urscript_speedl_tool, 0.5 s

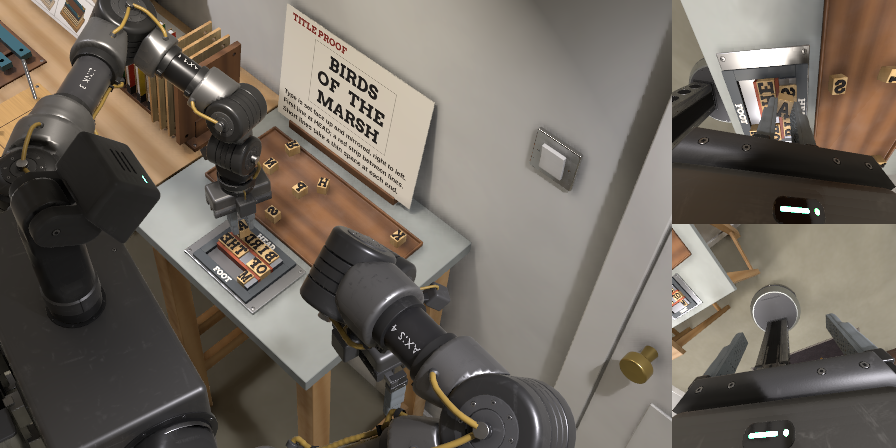R 54 1089 613, 0 100 0, 51 0 -86, 110. L -157 1430 1112, 0 100 0, 90 0 45, 19. Camera 2347, 1 79 62, 100 -1 0

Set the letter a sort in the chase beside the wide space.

speedl(in_tool([0.000, 0.000, 0.000, 0.00, 0.00, 0.00]), a=5) # right
rq_move(0) # right
speedl(in_tool([-0.091, -0.058, 0.001, 0.00, -0.01, 1.87]), a=5) # left
rq_move(255) # left
